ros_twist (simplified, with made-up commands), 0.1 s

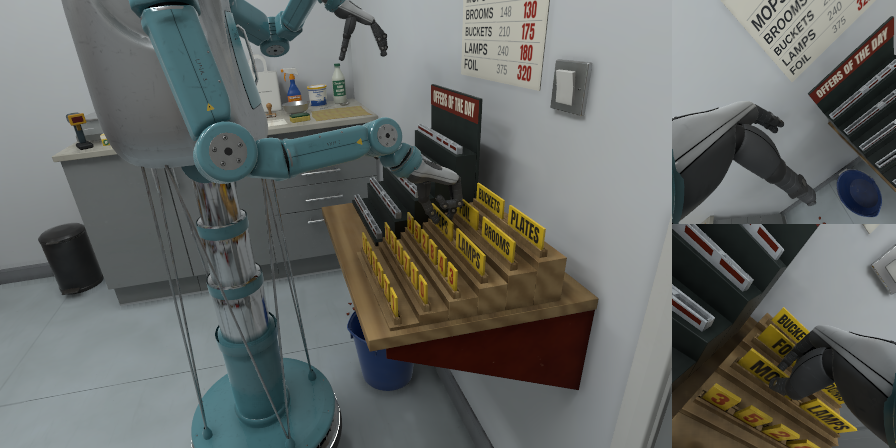R 477 -249 102, 12 -1 -99, 99 -6 12, 4, tips 15 33 124, 16 61 125, 6 43 74. L 432 220 398, 0 0 -100, -100 0 0, 96, tips 15 12 123, 21 -106 124, 4 -106 125. Base. Camera 164 -1015 479, 11 90 -42, 98 -16 -9

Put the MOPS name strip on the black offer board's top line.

right_twist: {linear: {x: 0.000, y: 0.000, z: -0.012}, angular: {x: 0.00, y: 0.00, z: 0.00}}
right_gripper: {position: 0.000}
right_thumb: {thumb_x: 0.002, thumb_y: 0.049, thumb_z: 0.000}
right_index: {index_x: 0.002, index_y: -0.035, index_z: 0.000}
right_middle: {middle_x: 0.000, middle_y: 0.000, middle_z: 0.000}
left_twist: {linear: {x: 0.000, y: 0.000, z: 0.000}, angular: {x: 0.00, y: 0.00, z: 0.00}}
left_gripper: {position: 0.096}
left_thumb: {thumb_x: 0.000, thumb_y: 0.000, thumb_z: 0.000}
left_index: {index_x: 0.000, index_y: 0.000, index_z: 0.000}
left_middle: {middle_x: 0.000, middle_y: 0.000, middle_z: 0.000}
cmd_vel: {linear: {x: 0.000, y: 0.000}, angular: {z: 0.00}}
